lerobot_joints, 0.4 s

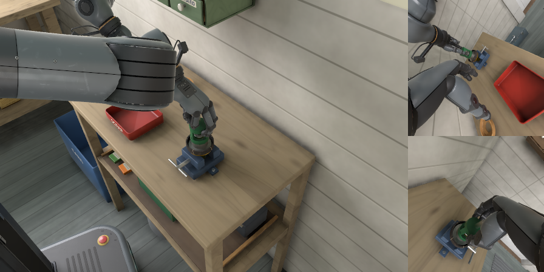R joints 73 37 -101 104 55 -94 156, 518 -104 150, 0 0 -100, 42 -91 0, 42, tips 17 17 123, 26 75 125, 6 75 124, -13 42 57. L joints 19 72 -47 112 -101 33 126, 445 153 168, 33 7 -94, -20 98 0, 88, tips 17 5 124, 28 -99 125, 6 -99 125, -13 -40 67. Torso joints 809. Base. Camera 283 -704 788, 26 63 -73, 90 -42 -4
{"right_j1.pos": 73.1, "right_j2.pos": 37.2, "right_j3.pos": -101.2, "right_j4.pos": 104.0, "right_j5.pos": 54.6, "right_j6.pos": -94.5, "right_j7.pos": 156.2, "right_grip.pos": 43, "right_thumb_x.pos": 17.1, "right_thumb_y.pos": 17.3, "right_thumb_z.pos": 123.5, "right_index_x.pos": 26.1, "right_index_y.pos": 75.5, "right_index_z.pos": 124.7, "right_middle_x.pos": 5.6, "right_middle_y.pos": 75.2, "right_middle_z.pos": 124.4, "right_ring_x.pos": -13.5, "right_ring_y.pos": 42.0, "right_ring_z.pos": 57.1, "left_j1.pos": 19.2, "left_j2.pos": 72.0, "left_j3.pos": -46.9, "left_j4.pos": 112.2, "left_j5.pos": -101.1, "left_j6.pos": 32.7, "left_j7.pos": 126.5, "left_grip.pos": 92, "left_thumb_x.pos": 17.0, "left_thumb_y.pos": 5.5, "left_thumb_z.pos": 123.8, "left_index_x.pos": 28.3, "left_index_y.pos": -98.7, "left_index_z.pos": 124.6, "left_middle_x.pos": 5.6, "left_middle_y.pos": -99.2, "left_middle_z.pos": 124.8, "left_ring_x.pos": -13.1, "left_ring_y.pos": -39.9, "left_ring_z.pos": 66.9, "t1.pos": 809.0, "forward.pos": 0.0, "left.pos": 0.0, "turn_left.pos": 0.0}

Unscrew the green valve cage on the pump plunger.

{"right_j1.pos": 78.3, "right_j2.pos": 47.3, "right_j3.pos": -113.2, "right_j4.pos": 115.0, "right_j5.pos": 33.7, "right_j6.pos": -74.8, "right_j7.pos": 134.8, "right_grip.pos": 29, "right_thumb_x.pos": 18.0, "right_thumb_y.pos": 33.2, "right_thumb_z.pos": 120.5, "right_index_x.pos": 25.1, "right_index_y.pos": 67.6, "right_index_z.pos": 122.7, "right_middle_x.pos": 5.6, "right_middle_y.pos": 67.4, "right_middle_z.pos": 122.5, "right_ring_x.pos": -13.5, "right_ring_y.pos": 43.0, "right_ring_z.pos": 56.1, "left_j1.pos": 19.4, "left_j2.pos": 72.3, "left_j3.pos": -46.6, "left_j4.pos": 112.5, "left_j5.pos": -100.9, "left_j6.pos": 33.0, "left_j7.pos": 126.7, "left_grip.pos": 91, "left_thumb_x.pos": 17.1, "left_thumb_y.pos": 5.8, "left_thumb_z.pos": 123.8, "left_index_x.pos": 28.4, "left_index_y.pos": -98.2, "left_index_z.pos": 125.0, "left_middle_x.pos": 5.6, "left_middle_y.pos": -98.8, "left_middle_z.pos": 125.1, "left_ring_x.pos": -13.1, "left_ring_y.pos": -39.9, "left_ring_z.pos": 67.2, "t1.pos": 805.4, "forward.pos": 0.0, "left.pos": 0.0, "turn_left.pos": 0.0}
